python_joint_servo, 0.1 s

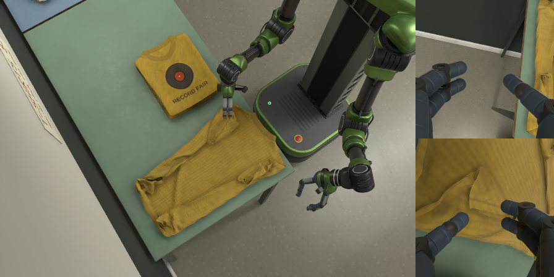R joints -12 5 107 2 -111 -41, 535 -60 862, 40 54 -74, 45 59 67, 38, tips 0 -28 146, 12 27 146, -12 27 146. L joints 42 17 118 63 -112 75, 550 443 1057, 68 6 -73, 9 -100 0, 44, tips 0 31 145, 12 -30 147, -12 -30 147. Torso joints 610. Base. Camera 987 468 2715, -16 -25 -96, -82 58 -1
right.servo_j([-0.203, 0.091, 1.865, 0.029, -1.929, -0.716])
right.gripper.move(0.038)
right.move_thumb(0.000, -0.028, 0.146)
right.move_index(0.012, 0.027, 0.146)
right.move_middle(-0.012, 0.027, 0.146)
left.servo_j([0.730, 0.302, 2.059, 1.099, -1.953, 1.309])
left.gripper.move(0.044)
left.move_thumb(0.000, 0.031, 0.145)
left.move_index(0.012, -0.030, 0.147)
left.move_middle(-0.012, -0.030, 0.147)
torso.move(0.610)
base.move(0.000, 0.000, 0.000)

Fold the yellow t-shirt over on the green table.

right.servo_j([-0.210, 0.095, 1.858, 0.020, -1.932, -0.708])
right.move_middle(-0.012, 0.028, 0.146)
